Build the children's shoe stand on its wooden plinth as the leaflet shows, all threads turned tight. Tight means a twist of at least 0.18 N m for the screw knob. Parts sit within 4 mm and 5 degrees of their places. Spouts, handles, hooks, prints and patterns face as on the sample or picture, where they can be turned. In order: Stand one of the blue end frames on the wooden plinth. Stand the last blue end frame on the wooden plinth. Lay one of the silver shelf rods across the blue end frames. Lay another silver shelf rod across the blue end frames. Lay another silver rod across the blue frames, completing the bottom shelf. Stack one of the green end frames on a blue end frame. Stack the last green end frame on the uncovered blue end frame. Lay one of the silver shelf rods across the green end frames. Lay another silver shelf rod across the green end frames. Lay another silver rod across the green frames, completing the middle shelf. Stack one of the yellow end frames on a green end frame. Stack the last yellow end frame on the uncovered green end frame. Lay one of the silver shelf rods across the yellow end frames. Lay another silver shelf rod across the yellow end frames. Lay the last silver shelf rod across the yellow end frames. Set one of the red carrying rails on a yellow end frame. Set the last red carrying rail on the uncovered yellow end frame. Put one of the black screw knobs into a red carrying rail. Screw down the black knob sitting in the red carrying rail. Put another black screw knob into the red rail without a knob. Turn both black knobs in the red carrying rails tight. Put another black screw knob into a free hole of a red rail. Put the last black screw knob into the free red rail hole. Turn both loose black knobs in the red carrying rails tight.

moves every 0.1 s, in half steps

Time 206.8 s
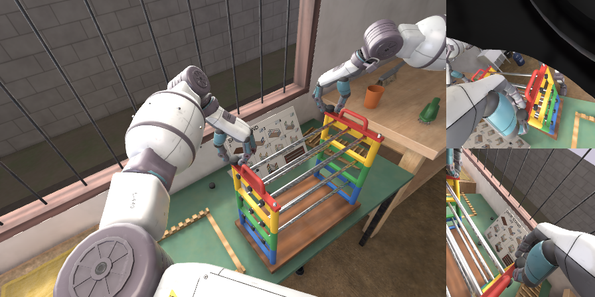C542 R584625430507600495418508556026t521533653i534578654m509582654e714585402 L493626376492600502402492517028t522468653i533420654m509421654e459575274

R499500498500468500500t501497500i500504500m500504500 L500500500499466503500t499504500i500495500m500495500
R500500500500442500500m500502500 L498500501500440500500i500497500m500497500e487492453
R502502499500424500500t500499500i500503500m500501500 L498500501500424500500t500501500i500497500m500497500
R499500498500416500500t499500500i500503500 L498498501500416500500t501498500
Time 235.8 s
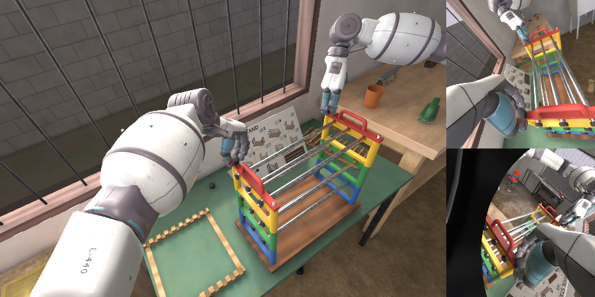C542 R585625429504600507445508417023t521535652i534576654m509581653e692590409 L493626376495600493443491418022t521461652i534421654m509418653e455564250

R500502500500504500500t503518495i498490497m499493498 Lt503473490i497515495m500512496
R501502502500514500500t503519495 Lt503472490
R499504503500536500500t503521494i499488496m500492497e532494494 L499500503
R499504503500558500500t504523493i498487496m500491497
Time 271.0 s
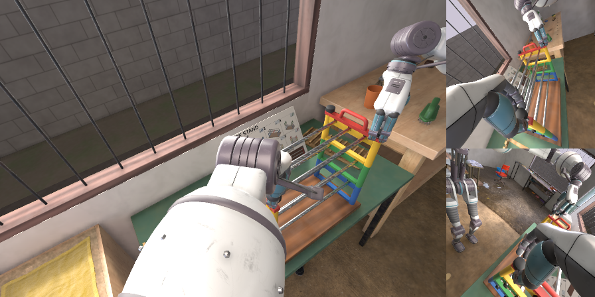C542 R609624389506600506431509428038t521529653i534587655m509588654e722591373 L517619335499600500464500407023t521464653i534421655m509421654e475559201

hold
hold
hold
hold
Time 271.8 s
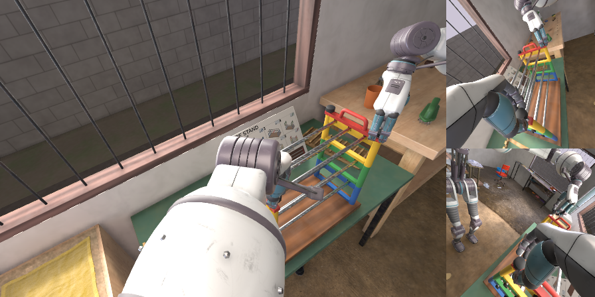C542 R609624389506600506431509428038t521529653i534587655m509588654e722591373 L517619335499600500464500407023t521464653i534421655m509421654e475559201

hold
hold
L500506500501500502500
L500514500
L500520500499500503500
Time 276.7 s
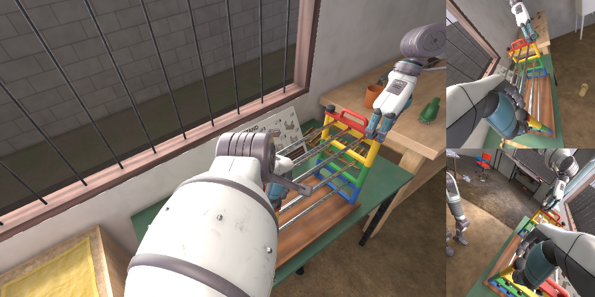C542 R609625389505600506424508435034t521530653i534585655m509585654e727582372 L517625336496600492455491411029t521467653i533418654m509417654e475559209

R500498500499392498500e410502528 Li500504500m500504500
R500498500499394498500 L500500500501502502500i500498500m500504500
R500498500501404497500 L500502500501506502500m500504500
R502500499500422496500t500502500i500497500m500498500e434494515 L500502500500514500500m500504500
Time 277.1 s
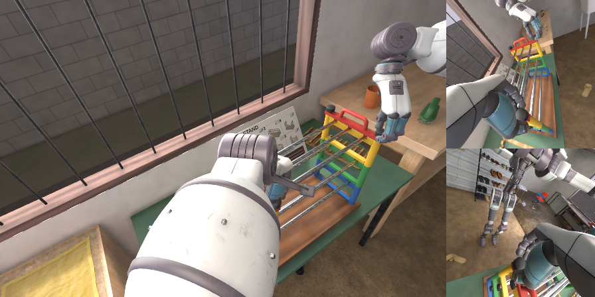C542 R609625389499600508488508401034t522531653i534585655m509585654e710584377 L517625336495600493456491411028t521468654i534418654m509422654e475559208

R500498500500452496500t500505500i500494500m500495500 L502500499500540500500t501496499i500501500m501500500
R500498500501478497500 L502500499500566500500t501492498i500504499m500500499e500512533
Rt499500500i500494500m500495500 L502502499499582498500m500501499
R501502502501500497500t500499500i500494500m500495500 L502500499497590499500t500493499i500503500m500503499
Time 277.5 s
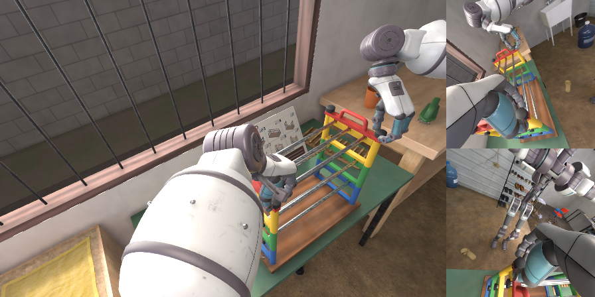C542 R609625389498600508511508401026t522533653i534579655m509580654e705582378 L516625335493600495424491436025t522465653i534419654m509421654e475561214

R501502502501504497500i500494500m500501500 L502502499498598501500t500492499i499504500m500504499e507514578
R500502500500510500500t500502500i500499500m500499500 L502502499498604501500t500491498i499504499m500505498
R500502500500532500500t500508499i499498499m500498499 L502500499498608501500t501490498i499504499e516502594
R500504500500560500500t500511498i499496498m500495499 L502502499496606502500t501492498
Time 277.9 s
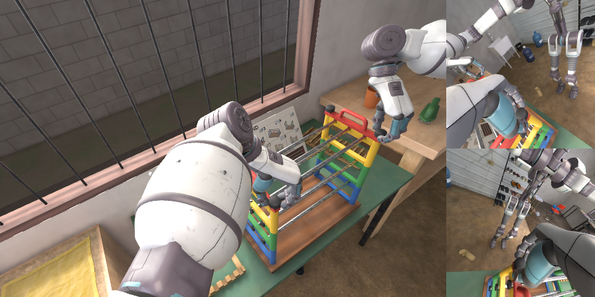C542 R609625389500600509500509400025t521532654i534576655m509579654e707583378 L517626335491600502400491503024t521465653i533420654m509422654e477564230

R501502502500584500500t501508498i499497499m500497499e566502485 L502500499496598502500t500497500i500501500m500501500e520496583
R501502502501600502500t501508498i499496499m500496499 L502500499496586502500t500501500i500499500m500499500
R499500503501606502500t501509498e591494474 L499500498497558503500
R498500501499608503500t501510498i499495498m500495498 L499502498497528503500t500501500i500499500m500499500
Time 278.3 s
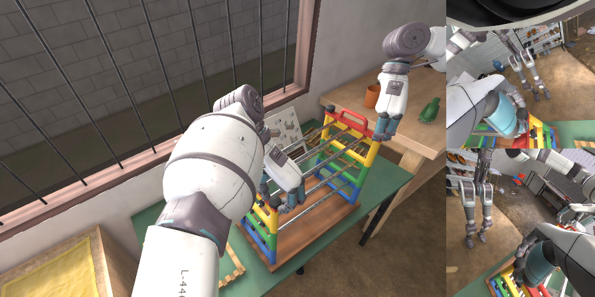C542 R609625389506600507438510422023t521534653i534576655m509579654e721582374 L517626335493600506420491559027t521467653i534419654m509421654e480564244

R498500501499606503500t501511497i499494498 L497500499499506503500i500498500m500498500
R499502503502602504500i499495498e576486469 L498502501498494501500t500502500i500497500m500496500
R499500503502594504500t500505499i500498500m500498500 L498500501498472501500t500504499i500497500m500496500
R501500502502586504500t500500501i500501500m500500501 L500500500500446500500t500503499m500497500e488496464
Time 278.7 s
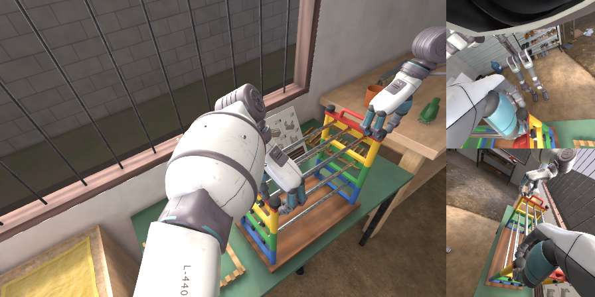C542 R609625389509600502402509483023t522534653i534576655m509579654e736580369 L517626335492600505417491555032t521469653i534416655m509417654e480565244

R500500500499564503500t500499500m500501500 L500500500501420502500t500501500m500497500
R500500500501534502500i500501500m500501500 L498500501500402500500t500499500m500498500e480496423
Rt500499499i500501500m500502499 L497498503502394499500
R500500500501496502500t500498500i500503500m500502500 L499498503504392498500t500499500e484492406
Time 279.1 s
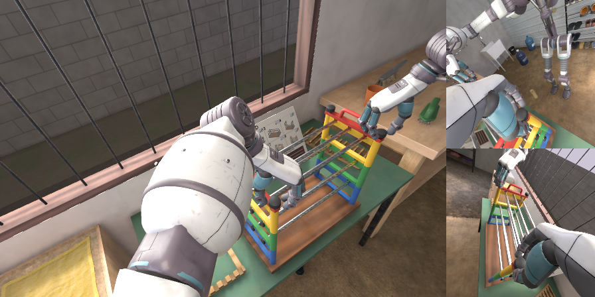C542 R609625389508600499401508512027t521532653i534578655m509581654e740578367 L517626336490599499401490494035t521470653i534415655m509415654e477563230

R499502498500474500500t500496500i500505500m500504500 L500498500504396498500
R502500499500452500500e482502508 L500496500504402498500e493486417
R500498500500434500500t500499500i500504500m500503500 L499498503504408498500
R500498500500420500500t500501500i500503500 L499500503504418498500
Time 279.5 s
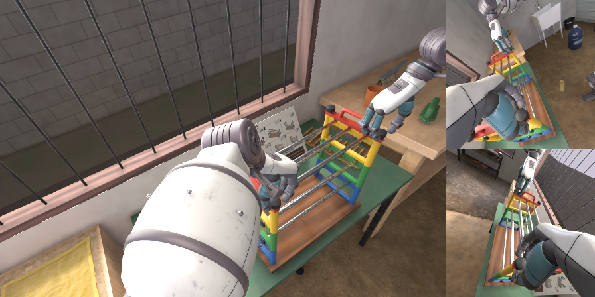C542 R609624389508600502402508482035t521528653i534583655m509585654e737579368 L517625336493599493429490430034t521469653i534415655m509415654e475560214

R499504498499408498500t500502500 L498502501504430498500t500499500i500502500m500502500e501482458
R500502500499400498500e426510530 L500500500503456501500t500496500i500505500m500505500
R500498500499396498500 L500498500503478501500
R500498500499392498500t500501500 Lt500501500i500505500m500505500
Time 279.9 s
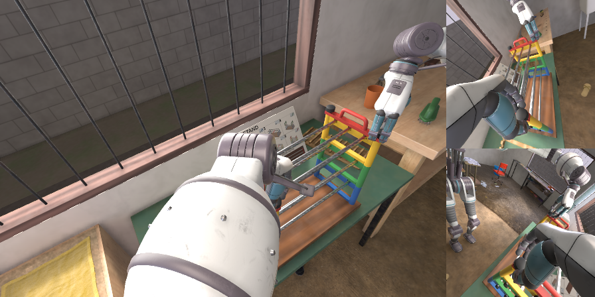C542 R609625389504600507436508423034t521530653i534585655m509585654e723582374 L517625336495600492457491410028t521467653i534419655m509419654e475557209

R499502498499394498500e407500527 Lt500502500i500505500m500505500
R499498498501402497500 Li500499500m500505500
R500496500501418497500t500502500i500497500m500498500 L500498500i500498500m500505500
R502500499500448496500t500505500i500495500m500495500 Lm500502500
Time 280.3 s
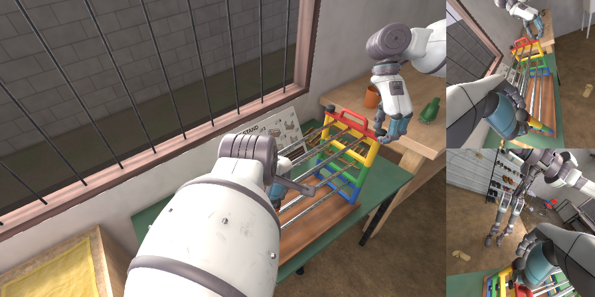C542 R609625389497600508500508400033t521531653i534584655m509585654e708583378 L516625336496600493458492410028t521470653i534420655m509424655e475558208

R502500499500476496500i500494500 Lt501495499i500504499m500501499
Rt500499500i500494500m500495500 Lt501493499i500505499m500501499
Ri500494500m500495500 Lm500502499
R500500500502500499500t500501500i500499500m499500500 Lt501494499i499503500m500503499
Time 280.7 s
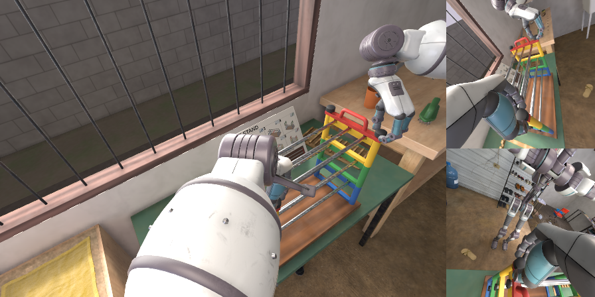C542 R609625389498600508511508401026t522531653i534577655m509579655e705583378 L517625336496600493457492410025t521468653i534422654m509423655e475558208

Rt500508499i499499499m500500499 Lt501493499i499504499m499504498
R500500500500508500500t501513498i499498499m500498499 L500500500500506500500t501492499m499505498
R500502500500534500500t501513497i499495498m500495498e524496495 L502500499500534500500
R500502500500562500500 L502500499498562501500t501491498i500505499
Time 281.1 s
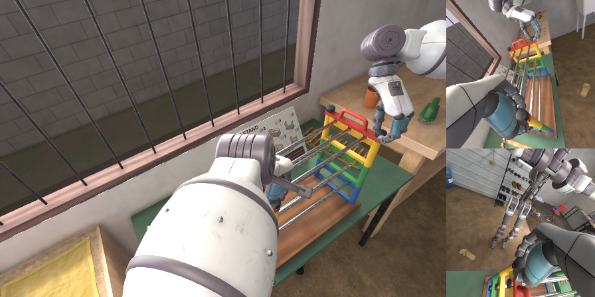C542 R609625389499600509501509400024t521535653i534578655m509580654e706582378 L516625336495600493449492414024t522467653i534422654m509424654e475558209

R498502501500580500500t501511497i499493498m499493498 L502502499498580501500t500491498
R498502501498588501500e571500483 L502502499499586498500t500490498i499506499m500505498
R499502503499594503500 L502502499497592499500t500489498m500506498e505512568
R499502503501602502500t501512497 L500502500498600501500t500488497i499506498
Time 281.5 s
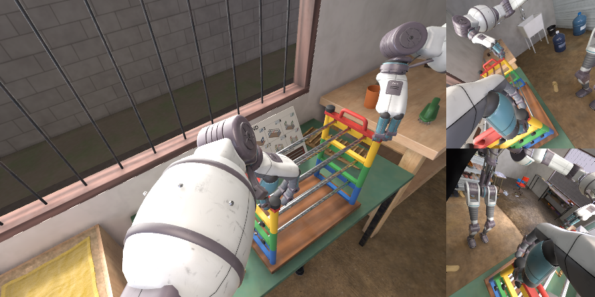C542 R609625389505600507444509418023t522535653i534577654m509579654e720582375 L517626335491600498409491459023t521467653i534423655m509424654e475562220

R499502503501604502500 L500502500498604501500e513508591
R500502504500602504500e581486470 L502502499496602502500
R500502504500598504500t500507498i499497499m500497499 L500502500496596502500t500493499i499504500m500503499
R500500504502592504500t500501500i500499500m500499500 L500500500496590502500t500499500i500501500m500501500e521498574
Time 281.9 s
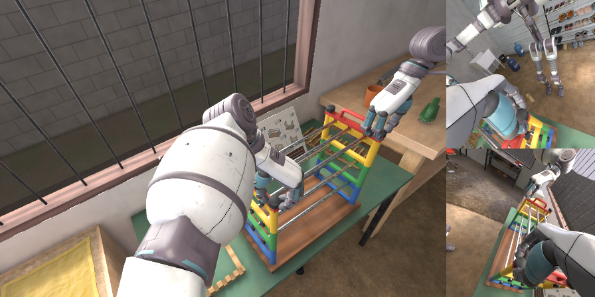C542 R609625389509600502403509476023t522534653i534577654m509579654e735579369 L517626335492600504405491530023t521467653i534423655m509424655e478564237

R499500503502574504500t499500500i500501500m500501500 L497502499496574502500t500501500i500499500m500499500
R498500501501544502500t499500500 L496502502497546503500
R498502501501518502500t500500499i500501500m500501500 L498502501t500501500i500499500m500499500
R498500501501502502500t500499500i500502500m500501500 L498500501499500503500i500499500m500499500
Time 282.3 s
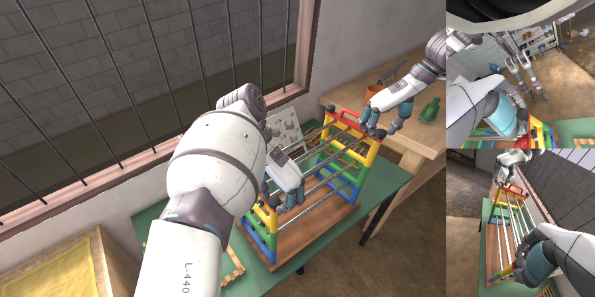C542 R609625389508600499401508512026t521532653i534578654m509580654e739578367 L517626335493600506422491562027t521469653i534421655m509423655e481564245

R500500500500482500500t501497500i500504500m500504500 L497502499498482501500t500504500i500496500m500495500e498494490
R500500500500456500500 L498500501500456500500i499493500m500492500
R499500498500432500500t500498500i500504500m500503500 L499500503500432500500t500501500i499495500
R499502498500416500500t500501500i500503500m500502500 L500502500500416500500t500498500i500498500e482500436
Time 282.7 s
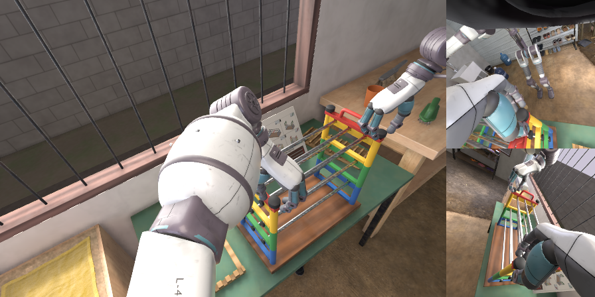C542 R609625389508600502401508485033t522530653i534582654m509584654e737579368 L517626336491600503408490538037t521472653i533415655m509416655e479564240

R498500496500408500500e441510525 L500500500502408499500
R501498497499400498500 L498498501502400499500t500498500
R501498497499396498500i500501500 L498498501504396498500
R501502497498398496500e412506529 L497502499504398498500e489492413
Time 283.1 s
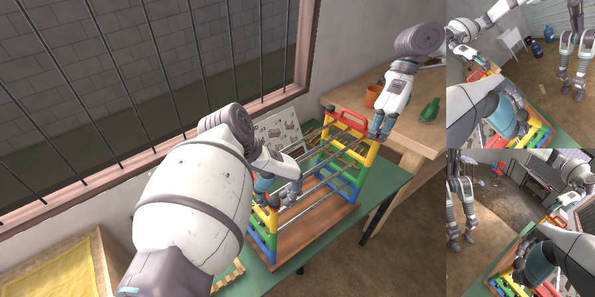C542 R609625389504600507434508425033t522531653i534585654m509585654e724582373 L517626336490599497405490469035t521470653i534415655m509415655e476563224

R500500500498402496500 L498500501504404498500
R500496500501408497500e421494521 L500496500504410498500
R502502499501416497500 L502500499504416498500t500499500i500502500m500501500
R502500499501438497500t499503500i500497500m500497500 L502498499502436499500t500496500i500505500m500505500e501480464
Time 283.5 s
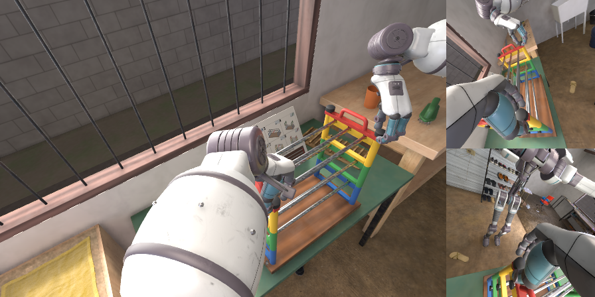C542 R609625389498600509495509401034t522531653i534585654m509585654e709582378 L516626336494600492444491418034t521469653i534415655m509415655e475559211

R500500500500466496500t499504500i500495500m500496500 L500498500503466501500t500495500i500506500m500506500
R501500502500486496500t499500500m500496500 L501500502503488501500t500495500i500506500m500506500
R500502500t500498500i500495500m500495500 Lt500501500i500506500m500506500
R500502500502502499500t500498500i500495500m500496500 L501502502500502500500t500498499i500502499m500501499
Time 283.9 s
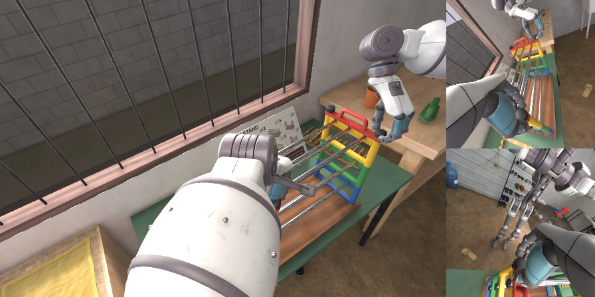C542 R609625389498600508511508401028t521532653i534580655m509580654e704582378 L517625336496600493457491410026t521467654i534422655m509421655e475557209

R500502500500508500500i500495500m500495500 L500502500500506500500t501492498i499502499m500502499
R500500500500526500500t500501500i499500500m501500500 L502502499500524500500t501486497i499503498m500502498
R498502501500552500500t501506499i499499499m500499499e537496494 L502502499500550500500t501485497i499505498m500504498
R499502503500574500500t501510498i499497499m500497498 L502502499500574500500t501487497i499506498m500505498
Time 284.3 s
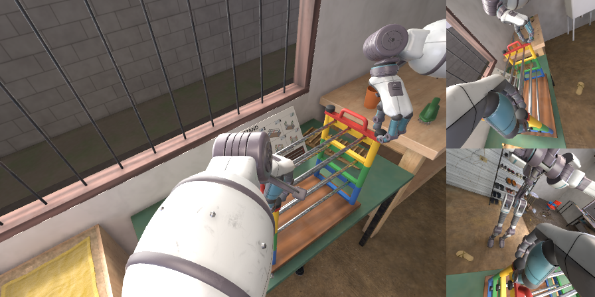C542 R609625389501600509492509401026t521531653i533577654m509578654e708582378 L517626335494600494442491419024t521465653i534421654m509421654e475559211

R499502503500586500500t501512498i499495499m499495498 L500502500500586500500t501488497e502518556
R499500503499594503500 L502500499497594499500
R499500503499602503500t501511498i499493498m500494498e587494473 L502500499497602499500e510508584
R501500502499604503500 L502502499498606501500
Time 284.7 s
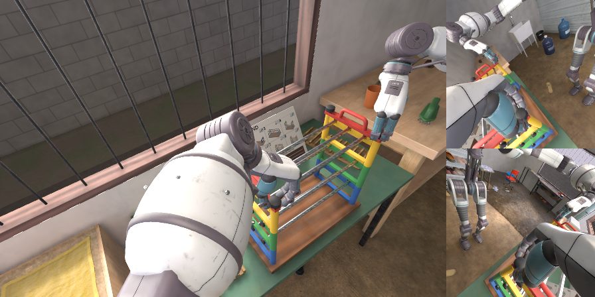C542 R609625389507600506432509427023t521534653i533577655m509578654e723581374 L517626335491600499404491472023t522465653i534421654m509421654e476563223

R501500502502602504500 L502500499498602501500e517502591
R501500502502598504500t501508499i500495499m500496499 L500502500496598502500t500492498i499505499m500504499
R501500502502592504500t500502500i500499500m500499500 L500502500496592502500t500498500i500501500m500501500e521496579
R501500502502580504500t501500500i500501500m500501500e542484481 L500502500496580502500t500501500i500499500m500499500
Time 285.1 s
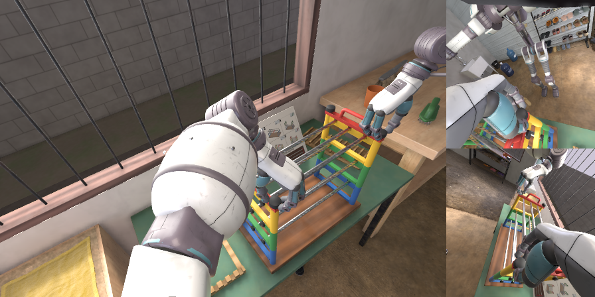C542 R609625389509600501401509488024t521533654i534577655m509578654e737579368 L517626335492600505409491541024t521465653i534421655m509421654e479564239

R500500500501552502500t501500500 L500500500496552502500
R500500500501524502500t501499500i500502500m500501500 L498500501497524503500i500499500m500499500
R498502501501504502500 L497502499499502503500t500501500i500499500m500498500
R499500498501488502500t500497500i499504500m500503500 L499500498498488501500t500503500i500496500m500496500
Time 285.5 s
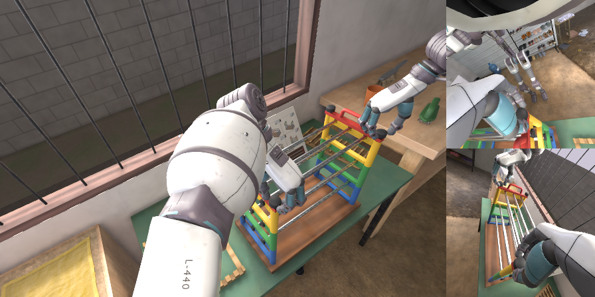C542 R609625389508600499401508512027t521531654i534579655m509580654e740577367 L517626335493600506422491561027t522467653i534419655m509419655e481563245

R499500498500462500500t500496500 L500500500500462500500t500504500m500496500
R500500500500436500500i500503500m500503500 L501500502500436500500t500502500m500498500e487498453
R500500500500418500500t500500499i500503500m500503500 L498500501500418500500m500498500
R499498498500410500500t500502500 L498500501502410499500t500499500m500499500e482496427
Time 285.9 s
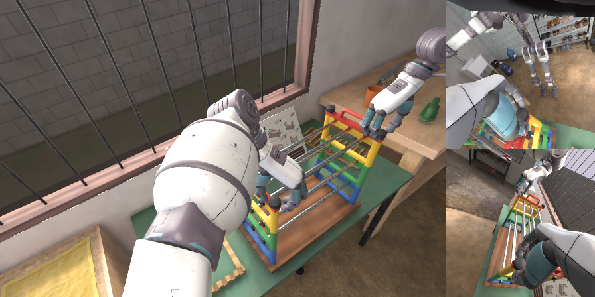C542 R609625389507600503404508473034t521528653i533583655m509583654e735579369 L517626336490600502404490526034t522470653i534416655m509416655e478563237

R500502496499402498500i500502500e430512530 L498502501502402499500i500499500
R499500498499396498500t500502500m500501500 L498498501502396499500
R499496498499396498500t500501500e412502529 L498496501504396498500e488488411
R499500498499400498500 L498500501504402498500
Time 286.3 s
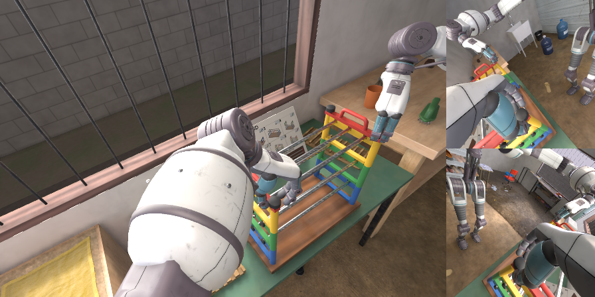C542 R609625389503600508446508416034t521530653i533585655m509585654e721582375 L517626336491599495411490456034t522469653i534415655m509415655e475561221

R502498499501408497500 L498498501504408498500
R502500499500414496500e426496516 L500498500504414500500e500480443
R501500502500432496500t500504500i500497500m500497500 L500498500504432500500t500497500i500503500m500504500
R500498500501460497500t500505500i500495500m500495500 L501496502504460500500t500495500i500505500m500505500
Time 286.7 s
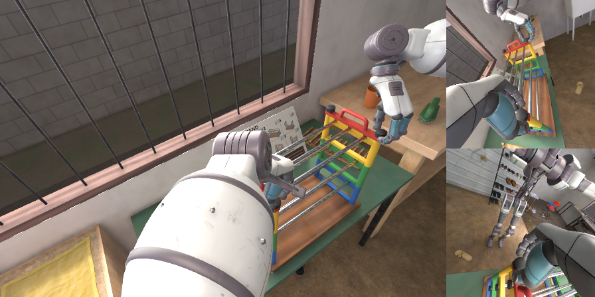C542 R609625389498600508503508400033t522531653i533584655m509584654e707581378 L517625336495600492451491413033t522469653i534415655m509416655e475557210

R502502499501482497500t500505500i500495500m500495500 L500502500502484499500t500498500i500505500m500505500
Rt500499500i500495500m500495500 Lt500501500i500505500m500505500
R498502501501502497500i500495500m500495500 L501500502500502500500i500506500m500505500
R500502500500506500500t500503499i500499499m500499499 L500502500500506500500i499500500m500506500
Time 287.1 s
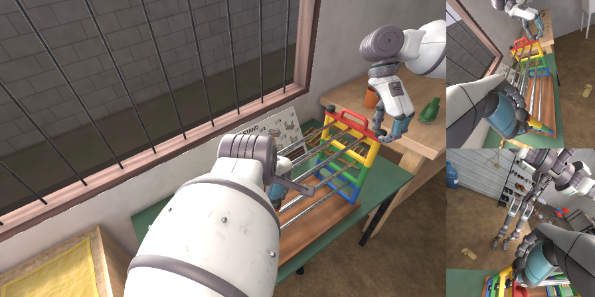C542 R609625389498600509510509401026t521532654i533579655m509579655e705582378 L517625336496600492457491410026t521468653i534421655m509422655e475557209

R500502500500520500500t501510498i500499499m500499499 L502502499500520500500t500495499i499501499m500501499
R498502501500546500500t501514497i500497499m499497498e532498494 L502502499500544500500t501490498i499502499m500501499
R498502501500570500500t501514497i499495499m499495498 L502502499500568500500t501487498i500505499m500503498
R501500502500584500500 L502500499500584500500t501491498e502514552
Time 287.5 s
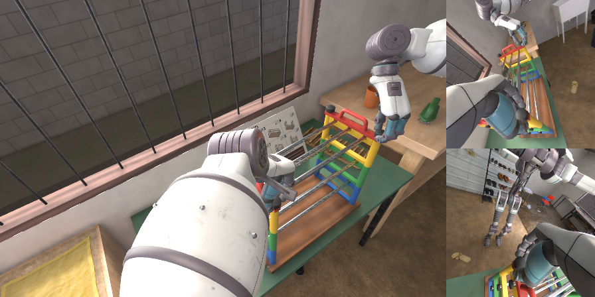C542 R609625389502600509481509402023t521535653i534579655m509579654e711581377 L517626336493600494433491426024t522466653i534421655m509422655e475560212

R501502502498592501500 L502500499498594501500t501491498i499506498
R499500503499600503500e588494475 L502500499498600501500t501490498i499506498m499505498e508510580
R499500503501606502500t501511497 L502502499497604499500t501489497
R501500502502602504500 L502500499498602501500e516502587
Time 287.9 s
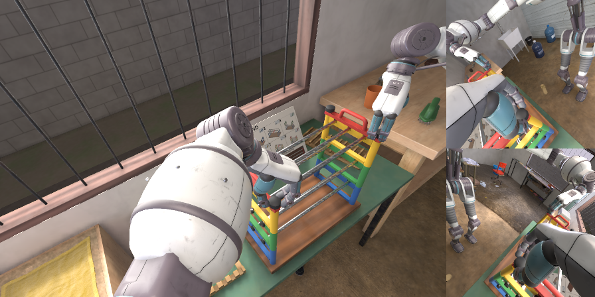C542 R609625389508600505422510438023t521535653i533579655m509579654e726580373 L517626335491600500401491487023t522466653i534422654m509423654e476563227

R501500502500596504500t501509498m500496499 L502500499496596502500t501490498i499505499m500504499
R501500502500592504500t500504499i500498499m500498499 L499500498496590502500t500496500i500502500m500501500
R499502503501586502500t500499500i500501500m500500499e545484479 L499500498496584502500t500501500i500500499m500499500e520496568
R498500501501560502500m500501500 L498500501496560502500i500499500
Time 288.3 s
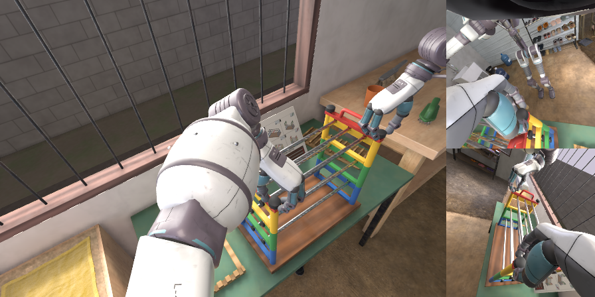C542 R609625389509600499400509499025t521534653i533580654m509579654e738578368 L517626335493600506414491550025t521467653i534421655m509423655e480563241

R498500501501530502500i500501500 L498500501499532503500t500501500m500499500
R500502500501510502500t501500500i500501500m500501500 L498502501499512503500i500499500m500499500
Rt500498500i500503500m500502500 Lt500502500i500498500m500497500
Rt500497500i500504500m500503500 Lt500503500i500496500m500495500
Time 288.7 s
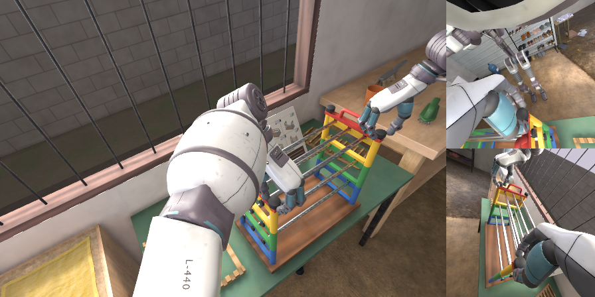C542 R609625389508600498401508513028t521533653i533581655m509581654e740577367 L517626335493600506423490563028t522468653i534419655m509421655e481563245

Rt500497500 Lt500502500m500497500
Rt500499500i500502500m500502500 Lt500500499m500496500
Rm500502500 Lt500499500i500499500
hold
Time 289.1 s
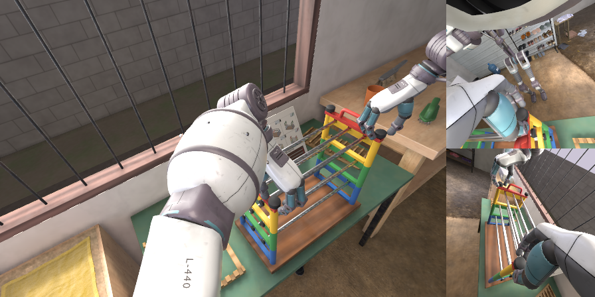C542 R609625389508600498401508513034t521530653i534585655m509584654e740577367 L517626335492600506423490562034t522470653i534416655m509416655e481563245

hold
hold
R499500498500466500500 L500500500500466500500
R499500498500432500500 L500500500500430500500e485500452
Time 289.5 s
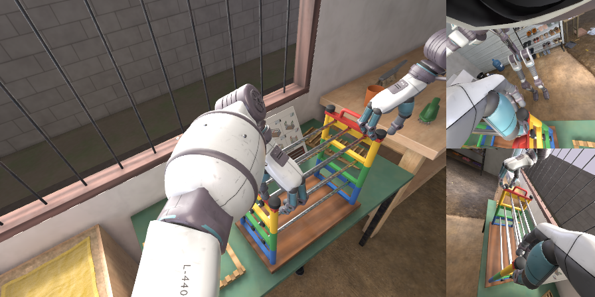C542 R609625389508600500400508497034t521530653i533585655m509585654e739577367 L517626335491599505414490549034t522469653i534415655m509415655e480563244

R497500499500414500500 L498500501500412500500
R497498499500408500500e445510525 L498500501502408499500e481498425
R499500498500402500500 L498500501504402498500
R501498497499396498500 L498498501504396498500e484492408
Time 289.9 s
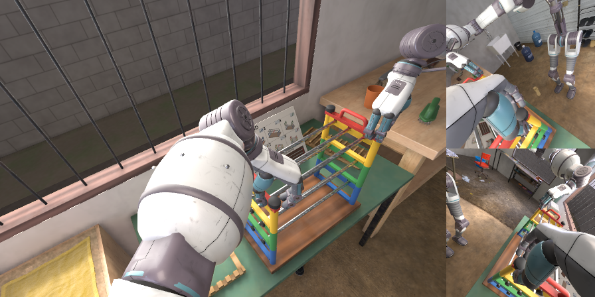C542 R609625389505600506424508436034t521530653i533585655m509585654e729580372 L517626336489599498402489484034t522469653i534415655m509415655e477563230

R501500497499396498500 L500496500503398497500
R500498500499400498500e413500527 L500498500504402498500e492484420
R500502500501406497500 L500500500504408498500
R500498500501414497500 L501498502504414498500e499476441
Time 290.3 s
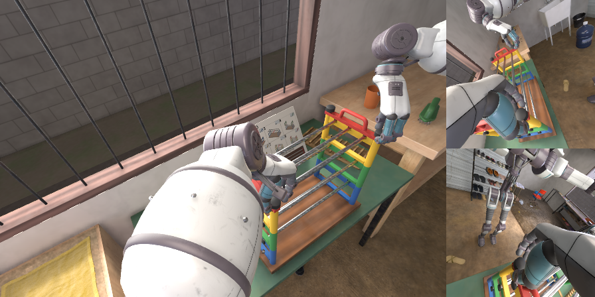C542 R609625389500600509483508402034t521530653i533585655m509585654e713581377 L516626336493600493434490425034t522469653i534415655m509415655e475560214

R501498502501430497500t501503500i500497500m500498500 L501496502504428498500t500497500i500503500m500503500
R501498502501456497500t500505500i500495500m500496500 L503498501504456500500t500495500i500506500m500505500
R500502500501480497500i500495500m500496500 L502500499503482501500t500495500m500505500
Rt500499500i500495500m500496500 Lt500501500i500506500m500505500
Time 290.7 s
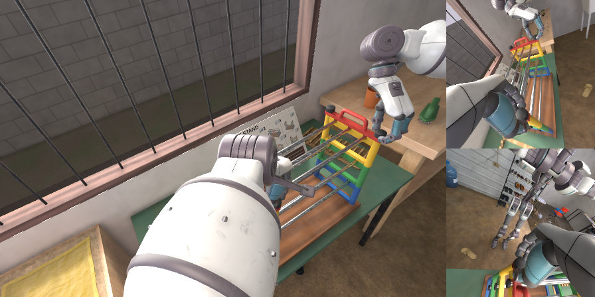C542 R609625389498600509511509401027t521533653i534580655m509581654e705581378 L516625336495600492457491410027t521466654i534419655m509420655e475556209

R500502500499502498500i500495500m500496500 L501502502500502500500t500501500i499500500m500505500
R500502500499506498500t500501500i500499500m500501500 L500502500500506500500m500505500
R500502500500518500500t501507499i500499500m500500499 L500502500500516500500m500505500
R498502501500542500500t501512498i499498499m500498499e531496495 L502502499500542500500t501496499i500504499m500501499
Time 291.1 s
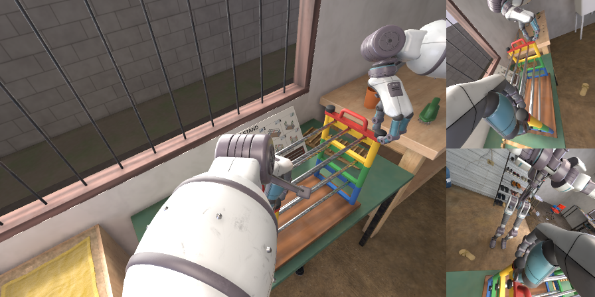C542 R609625389499600509501509400025t521534653i534578655m509581654e706582378 L516626336495600493450491414026t521468654i533419655m509425655e475557209

R498502501500566500500t501512498i499496499m500496499 L502502499500566500500t501491498i500506499m500502498
R499502503500582500500t501511497i499496498 L502500499499582498500t501488497i500507498m500504497e500518548
R501502502501588502500i499495498m500495498 L502500499497588499500t501487497i499507498m500505498
R501500502501596502500e583494475 L502500499498596501500e506512576
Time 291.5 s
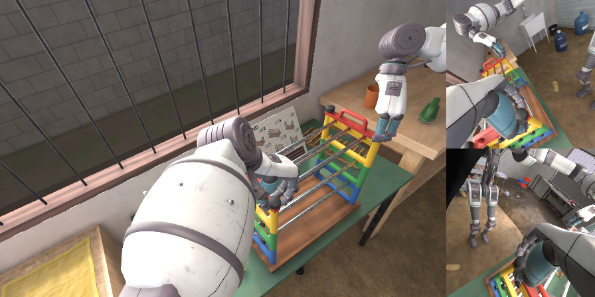C542 R609625389505600508446509417023t521536653i533579654m509580654e717581376 L517626335492600497410491457023t521466653i534422655m509424654e475561218

R501500502499604503500 L502500499498602501500m500505498
R499500503499604503500 L502500499498602501500e516504587
R499500503500598504500t501509498m500496499 L502500499498598501500
R499500503502592504500t501504499i500498499m500498499e563482474 L499500498496592502500t500495499i500503499m500502499e521496579
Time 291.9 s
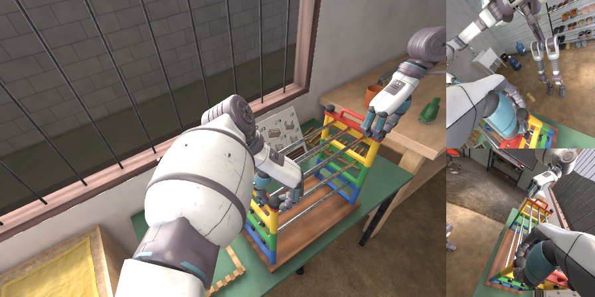C542 R609625389509600502404509474023t521535653i533578654m509580654e733579370 L517626335492600504404491527023t521466653i534421655m509424654e478563234

R501500502502586504500t499500500i500501500m500501500 L499500498496586502500t500499500i500499500m500499500
R498500501502564504500t499500500 L498498501497566503500t500501500
R498500501501536502500t499500500i500501500m500501500 L498500501499536503500i500499500m500499500e510494531
Rt500499500i500501500m500501500 Lt500501500m500499500
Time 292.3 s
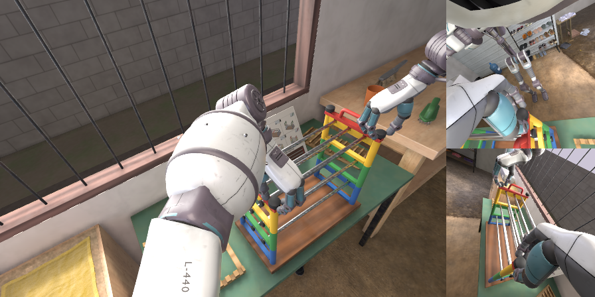C542 R609625389508600499401508512027t521533653i534580654m509581654e739577367 L517626335493600506422491562027t522468653i534419655m509423654e481563244

R500500500500498500500i500502500m500502500 L497500499498496501500t500502500i500499500m500498500
R499500498500474500500t500498499i500503500 L500500500498474501500t500504500i500496500m500496500
R499500498500448500500i500502500 L501500502501448502500t500503500m500496500e489500466
R499500498500426500500t500499500e467508515 L499500503501426502500t500501500i500497500m500496500
